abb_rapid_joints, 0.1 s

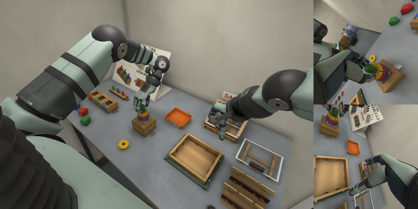R joints 134 36 55 120 42 1 -40, 481 -93 202, 0 0 -100, 83 56 -1, 81, tips 13 -11 103, 20 89 104, 5 90 105, -8 34 56. L joints 119 -3 -13 65 -64 -90 -138, 478 217 143, -2 0 -100, 97 -25 -2, 35, tips 13 -16 105, 18 -63 106, 3 -63 105, -10 -63 102. Torso joints 756. Base. Camera 81 -111 577, 65 42 -63, 54 -84 0
T_ROB_R: MoveAbsJ [134.2,36.0,54.7,119.5,41.7,0.6,-40.2], vmax, fine, tool0;
T_ROB_R: g_MoveTo 80.6;
T_ROB_R: Set_thumb [12.6,-10.6,103.2];
T_ROB_R: Set_index [19.7,88.9,104.3];
T_ROB_R: Set_middle [5.4,89.6,105.3];
T_ROB_R: Set_ring [-8.2,33.9,55.7];
T_ROB_L: MoveAbsJ [118.6,-3.3,-13.2,64.8,-64.3,-90.2,-138.2], vmax, fine, tool0;
T_ROB_L: g_MoveTo 35.0;
T_ROB_L: Set_thumb [12.6,-15.6,104.5];
T_ROB_L: Set_index [18.0,-63.1,105.6];
T_ROB_L: Set_middle [2.8,-63.3,104.9];
T_ROB_L: Set_ring [-10.4,-63.2,102.2];
Set_torso [755.8];
Set_base [0.0,0.0,0.0];

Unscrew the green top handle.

T_ROB_R: Set_thumb [12.5,-10.3,103.3];
T_ROB_R: Set_index [19.2,89.0,104.3];
T_ROB_R: Set_middle [5.5,89.6,105.3];
T_ROB_R: Set_ring [-8.4,34.0,55.6];
T_ROB_L: MoveAbsJ [118.1,-2.9,-13.5,64.2,-64.3,-90.3,-138.5], vmax, fine, tool0;
T_ROB_L: g_MoveTo 35.1;
T_ROB_L: Set_thumb [12.4,-15.6,104.5];
T_ROB_L: Set_index [18.0,-63.3,105.6];
T_ROB_L: Set_middle [2.8,-62.5,104.8];
T_ROB_L: Set_ring [-10.4,-62.4,102.2];
Set_base [-0.1,0.1,0.0];
